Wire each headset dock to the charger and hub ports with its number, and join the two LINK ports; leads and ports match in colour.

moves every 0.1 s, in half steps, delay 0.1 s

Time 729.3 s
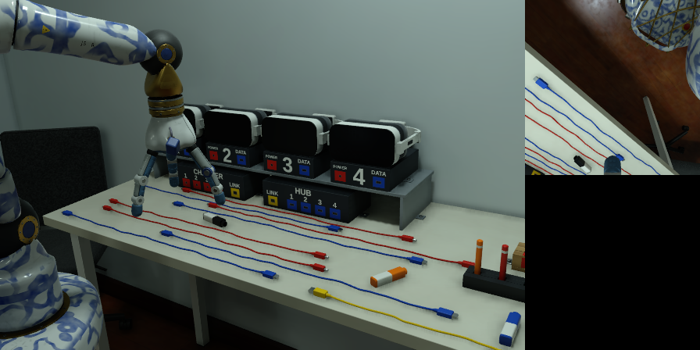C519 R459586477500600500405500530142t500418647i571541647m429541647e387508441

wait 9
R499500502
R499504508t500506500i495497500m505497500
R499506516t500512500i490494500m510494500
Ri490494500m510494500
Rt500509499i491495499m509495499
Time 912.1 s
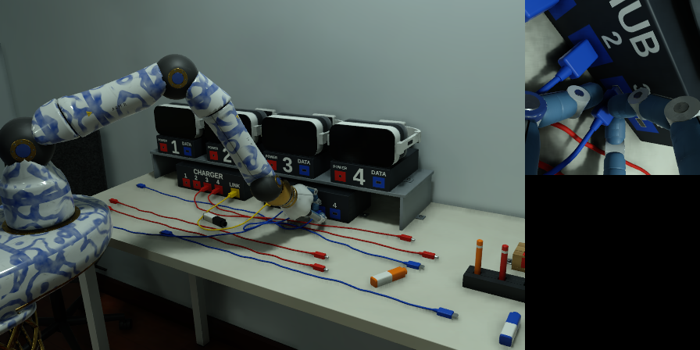C519 R527646590549556567586459470013t500483645i503503638m482513646e452543541

R488498479m501501500
R488496479497498501500
R488496479t500499500i506503503m501500500
R487498481500496500500t500497502i511506506m499499501
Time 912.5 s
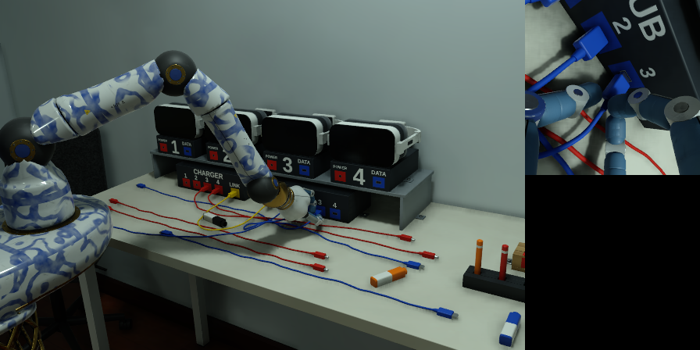C519 R525645585548557567587459472014t500482645i504503639m483513646e452540539

R492498487i513506507m498498501
R497500495t500497501i511505505
Ri507503503
Rt500499500i504502502
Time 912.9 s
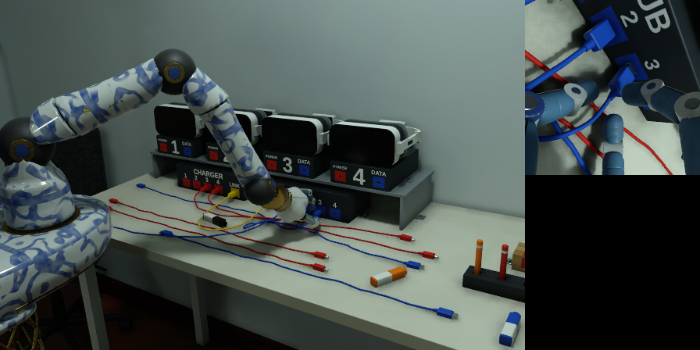C519 R524645584547556568587459473026t500478646i517510645m481512647e452540538

R502500501t500502500i500500501m502498500
R505504504t500502500i498499500m503497499
R508508507497502501500t500505498i493496497m508495496
R510508509t500499500i499500500m501499500
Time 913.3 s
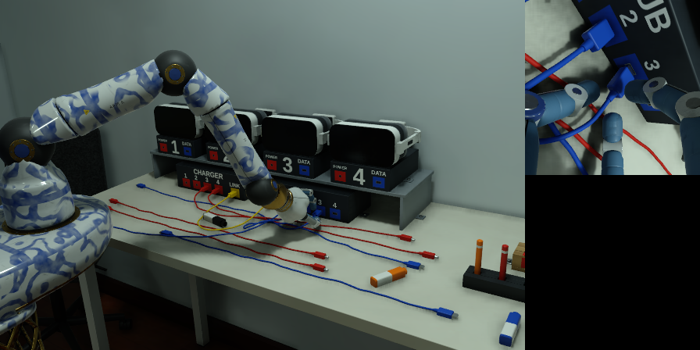C519 R525646584547557567587459473022t500480646i516509646m484509646e452541538

R510508509t500503499i496498498m505498498
Rt500499502i502502502m497502502
Rt500501500i498499500m501499500
R502498501t500504498i494496497m506497497
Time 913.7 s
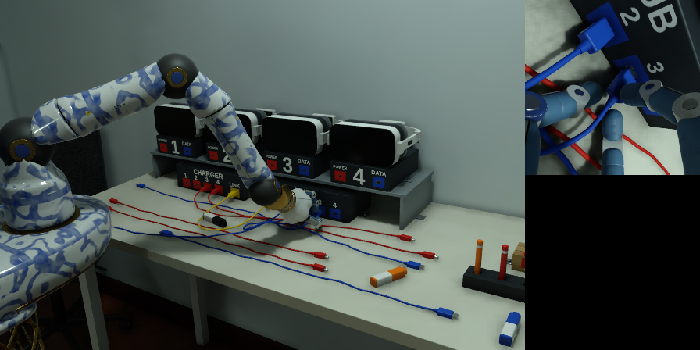C519 R526648585548557567587459473020t500481646i515509646m485509646e453542539

Rt500504500i498498501m502499501
R500500500i498499501m502499501
Rt500501502
Rt500503501i497499501m502498501
Rt500504500i496498500m503498500
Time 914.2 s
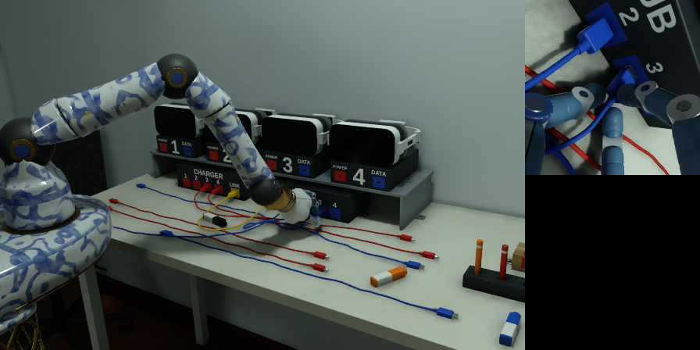C519 R526648586548557567587459473012t500485646i511507646m488507646e453542539

Rt500505500m504498500
Rt500505500i500499500m504498500
Rt500501499i499499499m501500499
Rt500505497i492495496m507496496
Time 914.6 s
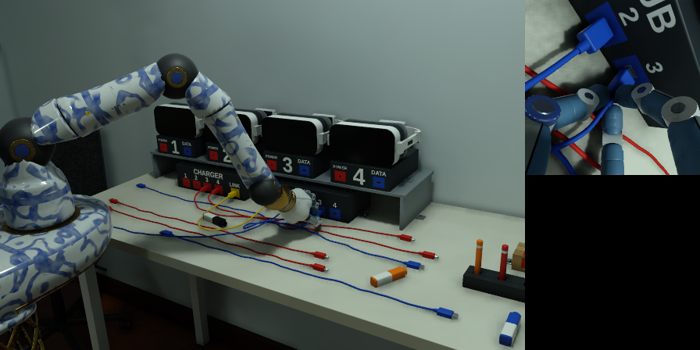C519 R526648585548557567587459473007t500489647i510506647m490506647e453542539

Rt500509495i488493493m511493493
Ri488493494
Rt500506498i491495496m508495496
R501502503
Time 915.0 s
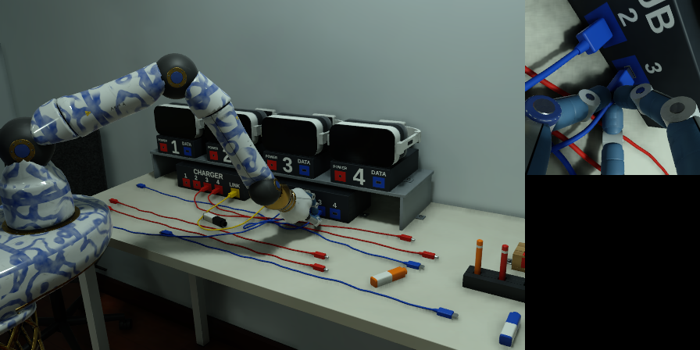C519 R526647586548557567587459473004t500490646i508505646m491505646e453542539

R503502505
R503496509
R503492511i495497497
R504490514
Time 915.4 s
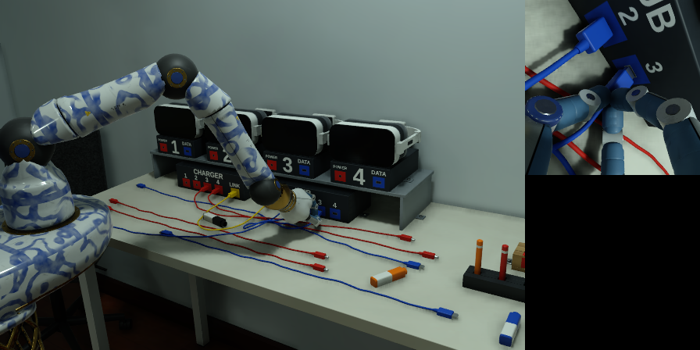C519 R526647586548558566587459473001t500490647i505503645m492505646e452542539

R503492516
R505494518
R506496521
hold
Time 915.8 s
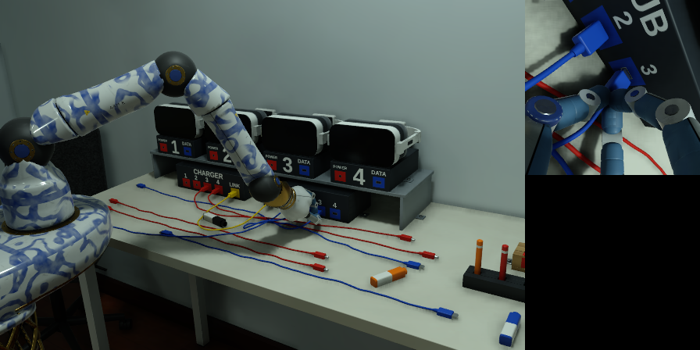C519 R526646586548558566587459473001t500490647i504502645m491505646e452541539

hold
hold
hold
R506498515
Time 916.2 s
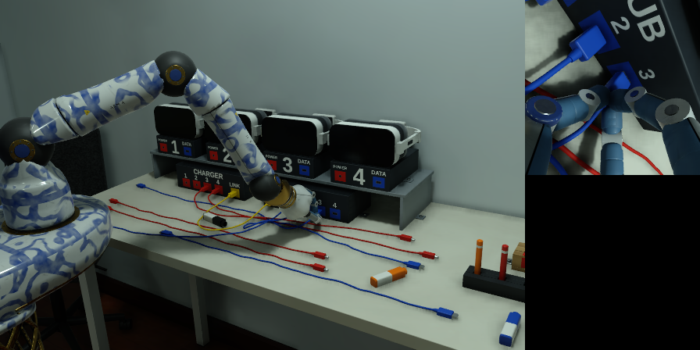C519 R527646587548558566587459473002t500490647i504502645m490505647e452541540

R507498517
R506498515
R503500511
R501500504
R500500500t500506497m508496496
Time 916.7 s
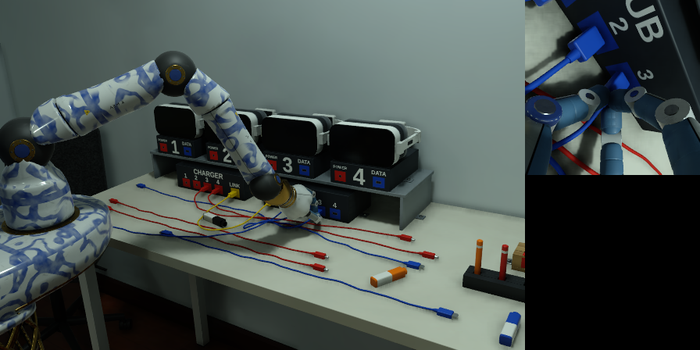C519 R526646587548558566587459473002t500490647i504502645m490505647e452541539

R500500500t500503498i500500499m505498497
Rt500497499i506504501m499501499
Rt500493500i510506502m495503500
Rt500492500i510506502m494504500
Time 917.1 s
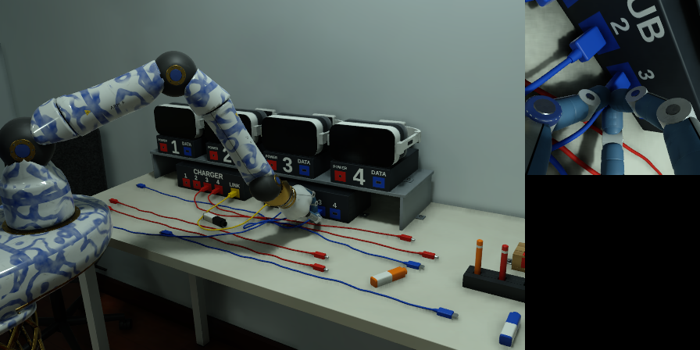C519 R526646587548558567587459473004t500489646i507504645m490506646e452541539

Rt500494501m494503501
Rt500498500m497502500
hold
R498498499t500499500i502501500m499501500
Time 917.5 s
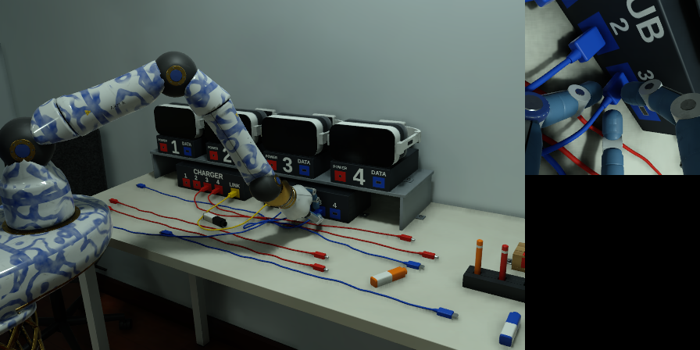C519 R526646587548557567587459473020t500482646i515509647m485509646e452541539

R496496494
R495496490
R493494489
R488488486t500497500i502501500m497501500
